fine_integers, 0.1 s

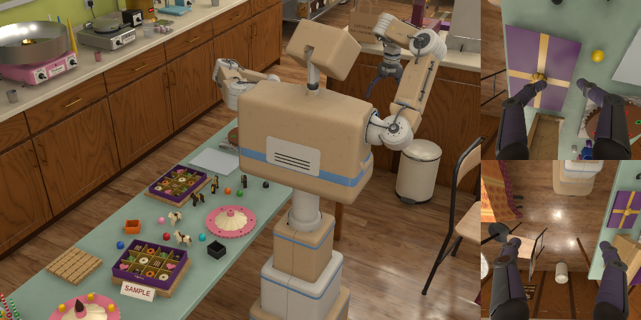R 386 -139 426, 0 0 -100, 0 100 0, 126, tips 0 -74 146, 0 74 147. L 327 309 101, 0 -2 -100, -25 97 -2, 49, tips 0 34 146, 0 -31 146. Base. Camera -1415 -617 1298, 71 45 -54, 52 -85 -3
38564,-13940,42604,2,-31399,31,12610,0,-7438,14612,0,7363,14674,32661,30936,10123,4037,-31141,343,4870,0,3426,14611,0,-3104,14623,0,0,0

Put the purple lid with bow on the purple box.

38557,-13950,42632,-4,-31407,10,12610,0,-7436,14613,0,7360,14675,35306,27372,9646,4030,-31159,54,4858,0,3299,14581,0,-3176,14676,18,-2,-2
